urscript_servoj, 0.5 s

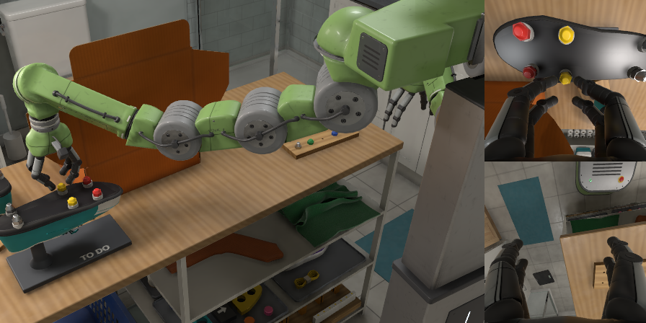R joints 24 -29 81 64 114 155 0, 416 -342 113, 0 0 -100, 0 100 0, 126, tips 18 -74 147, 18 74 147, -18 74 147, -18 -74 147. L joints 52 63 0 48 130 139 -7, 475 687 194, 6 1 -100, -14 99 0, 24, tips 19 20 146, 18 -20 147, -18 -19 147, -18 20 147. Torso joints 753. Base. Camera -613 790 982, 71 -38 -59, -47 -88 1
servoj([0.4126, -0.5019, 1.4061, 1.1129, 1.9827, 2.7121, -0.0009]) # right
rq_move(0) # right
set_thumb([0.018, -0.074, 0.147]) # right
set_index([0.018, 0.074, 0.147]) # right
set_middle([-0.018, 0.074, 0.147]) # right
set_ring([-0.018, -0.074, 0.147]) # right
servoj([0.9117, 1.1068, 0.0009, 0.8312, 2.2614, 2.4257, -0.1142]) # left
rq_move(207) # left
set_thumb([0.019, 0.020, 0.146]) # left
set_index([0.018, -0.020, 0.147]) # left
set_middle([-0.018, -0.019, 0.147]) # left
set_ring([-0.018, 0.020, 0.147]) # left
set_torso([0.753])
set_base([0.000, 0.000, 0.0000])

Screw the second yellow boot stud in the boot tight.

servoj([0.9116, 1.1315, -0.0589, 0.8723, 2.1940, 2.4109, 1.0450]) # left
set_thumb([0.019, 0.019, 0.146]) # left
set_index([0.018, -0.019, 0.147]) # left
set_middle([-0.018, -0.019, 0.146]) # left
set_ring([-0.018, 0.019, 0.146]) # left
set_base([0.000, 0.000, -0.0004])
